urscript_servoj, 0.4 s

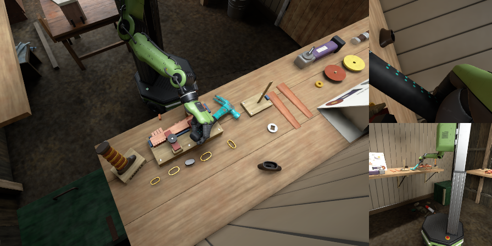R joints 16 50 64 -31 13, 547 -686 947, 14 -67 -73, 92 -19 35, 2, tips 16 33 121, 21 52 126, 4 47 122, -12 61 120. Torso joints 748. Base. Camera 605 -943 1623, -18 39 -90, 92 40 -1
servoj([0.2820, 0.8720, 1.1095, -0.5418, 0.2322])
rq_move(249)
set_thumb([0.016, 0.033, 0.121])
set_index([0.021, 0.052, 0.126])
set_middle([0.004, 0.047, 0.122])
set_ring([-0.012, 0.061, 0.120])
set_torso([0.748])
set_base([0.000, 0.000, 0.0000])

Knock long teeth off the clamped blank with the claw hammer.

servoj([0.1415, 0.9504, 1.4028, -0.8780, 0.3225])
rq_move(255)
set_thumb([0.018, 0.057, 0.113])
set_index([0.019, 0.029, 0.115])
set_middle([0.004, 0.045, 0.120])
set_ring([-0.012, 0.061, 0.121])
set_base([0.000, 0.000, -0.0004])
